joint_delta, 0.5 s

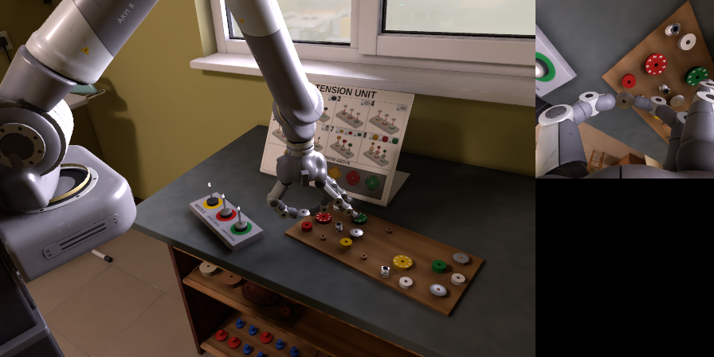R joints 25 43 12 115 -28 28 33, 524 -123 826, 0 0 -100, 79 -61 0, 26, tips 0 -27 157, 30 117 164, 0 23 160, -30 115 165. Torso joints 801. Camera -31 -678 1406, 54 66 -51, 74 -67 -9

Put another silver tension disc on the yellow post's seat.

R374430530606472469563485t500501499i500500500m500497499r500502499
